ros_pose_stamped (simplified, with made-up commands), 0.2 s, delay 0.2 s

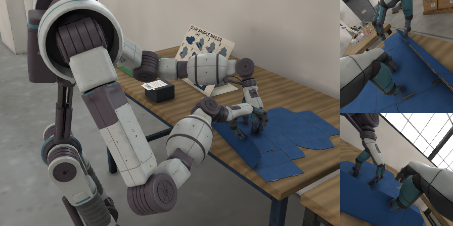R 648 -80 892, 51 1 -86, 86 1 51, 79, tips 21 11 154, 30 110 155, 6 111 155. L 726 58 823, 0 0 -100, -2 100 0, 60, tips 21 -18 153, 30 -98 155, 6 -98 154. Base. Camera -107 -1374 1741, 27 84 -47, 95 -31 -2
right_pose: {position: {x: 0.6480, y: -0.0795, z: 0.8922}, orientation: {x: 0.676, y: 0.688, z: 0.188, w: 0.185}}
right_gripper: {position: 0.0794}
right_thumb: {thumb_x: 0.0211, thumb_y: 0.0106, thumb_z: 0.1535}
right_index: {index_x: 0.0299, index_y: 0.1103, index_z: 0.1550}
right_middle: {middle_x: 0.0061, middle_y: 0.1106, middle_z: 0.1546}
left_pose: {position: {x: 0.7256, y: 0.0578, z: 0.8231}, orientation: {x: -0.012, y: 1.000, z: -0.001, w: 0.002}}
left_gripper: {position: 0.0597}
left_thumb: {thumb_x: 0.0213, thumb_y: -0.0182, thumb_z: 0.1534}
left_index: {index_x: 0.0295, index_y: -0.0981, index_z: 0.1547}
left_middle: {middle_x: 0.0059, middle_y: -0.0985, middle_z: 0.1544}
base: {forward: 0.0000, left: 0.0000, turn_left: 0.000}

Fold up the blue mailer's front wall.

right_pose: {position: {x: 0.6126, y: -0.1113, z: 0.8929}, orientation: {x: 0.645, y: 0.742, z: 0.134, w: 0.124}}
right_gripper: {position: 0.0819}
right_thumb: {thumb_x: 0.0190, thumb_y: 0.0089, thumb_z: 0.1535}
right_index: {index_x: 0.0299, index_y: 0.1105, index_z: 0.1550}
right_middle: {middle_x: 0.0061, middle_y: 0.1101, middle_z: 0.1542}
left_pose: {position: {x: 0.7247, y: 0.0590, z: 0.8035}, orientation: {x: -0.012, y: 1.000, z: -0.001, w: 0.002}}
left_gripper: {position: 0.0596}
left_thumb: {thumb_x: 0.0218, thumb_y: -0.0193, thumb_z: 0.1539}
left_index: {index_x: 0.0297, index_y: -0.1011, index_z: 0.1553}
left_middle: {middle_x: 0.0060, middle_y: -0.0988, middle_z: 0.1544}
base: {forward: -0.0001, left: -0.0001, turn_left: 0.000}
